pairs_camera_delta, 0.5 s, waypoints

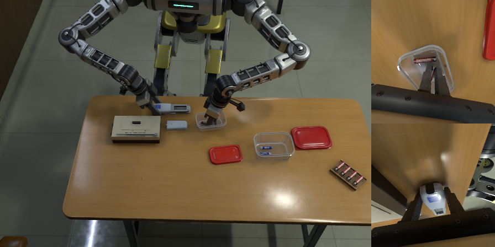R -111 -63 1632, 48 56 67, 1 -77 64, 48. L 93 -2 1575, -23 63 75, -40 63 -66, 9. Base. Camera 1755, -1 -64 -77

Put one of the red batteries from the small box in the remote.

R: position x=+0 y=+0 z=+0 rotation rx=-0.1 ry=-0.1 rz=+0.0 grip=-10 | L: position x=-5 y=-35 z=-28 rotation rx=+0.1 ry=+0.1 rz=-0.2 grip=-9 | base forward=+0 left=+0 turn_left=+0.0
